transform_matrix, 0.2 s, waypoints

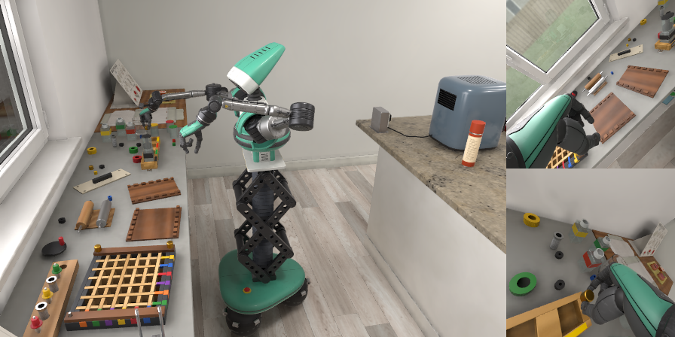R 605 -477 117, 1 0 -100, 72 -70 1, 9, tips 15 29 124, 15 63 126, 7 44 68, -10 40 60, -21 40 54. L 319 397 326, 0 0 -100, -99 16 0, 10, tips 15 -29 124, 15 -64 125, 7 -44 74, -10 -40 66, -22 -39 60. Base. Camera 267 1862 962, -12 -89 -44, -99 13 -1
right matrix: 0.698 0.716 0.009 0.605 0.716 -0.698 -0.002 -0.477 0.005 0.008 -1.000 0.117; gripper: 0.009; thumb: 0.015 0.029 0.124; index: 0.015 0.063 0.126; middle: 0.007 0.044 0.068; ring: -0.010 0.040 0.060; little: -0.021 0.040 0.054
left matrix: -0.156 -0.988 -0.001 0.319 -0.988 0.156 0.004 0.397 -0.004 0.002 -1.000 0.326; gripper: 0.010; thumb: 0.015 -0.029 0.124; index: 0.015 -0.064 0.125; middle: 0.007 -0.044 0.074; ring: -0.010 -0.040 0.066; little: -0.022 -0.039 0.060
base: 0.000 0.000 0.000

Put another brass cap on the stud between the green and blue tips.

right matrix: 0.549 0.836 0.009 0.631 0.836 -0.549 0.000 -0.437 0.005 0.007 -1.000 0.117; gripper: 0.000; thumb: 0.016 0.038 0.122; index: 0.016 0.054 0.123; middle: 0.007 0.044 0.065; ring: -0.010 0.041 0.057; little: -0.021 0.041 0.053
left thumb: 0.015 -0.029 0.125; index: 0.015 -0.065 0.125; middle: 0.006 -0.044 0.073; ring: -0.010 -0.040 0.065
